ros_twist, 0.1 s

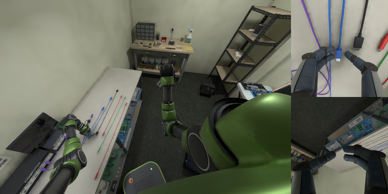R 584 -383 1201, 27 12 -96, -39 92 0, 16, tips 0 -17 130, 12 16 131, -12 16 131. L 576 300 876, -2 5 -100, -59 -81 -3, 24, tips 0 22 145, 12 -20 147, -12 -20 147. Base. Head -24 50. Camera 106 -31 1756, 58 -26 -77, -41 -91 0

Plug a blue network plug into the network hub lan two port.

right_twist: {linear: {x: 0.000, y: 0.000, z: 0.000}, angular: {x: 0.00, y: 0.00, z: 0.00}}
right_gripper: {position: 0.016}
right_thumb: {thumb_x: 0.000, thumb_y: 0.000, thumb_z: 0.000}
right_index: {index_x: 0.000, index_y: 0.000, index_z: 0.000}
right_middle: {middle_x: 0.000, middle_y: 0.000, middle_z: 0.000}
left_twist: {linear: {x: 0.006, y: -0.006, z: -0.008}, angular: {x: 0.00, y: 0.00, z: 0.00}}
left_gripper: {position: 0.024}
left_thumb: {thumb_x: 0.000, thumb_y: 0.000, thumb_z: 0.000}
left_index: {index_x: 0.000, index_y: 0.000, index_z: 0.000}
left_middle: {middle_x: 0.000, middle_y: 0.000, middle_z: 0.000}
cmd_vel: {linear: {x: 0.000, y: 0.000}, angular: {z: 0.00}}
head: {pan: 0.00, tilt: 0.00}
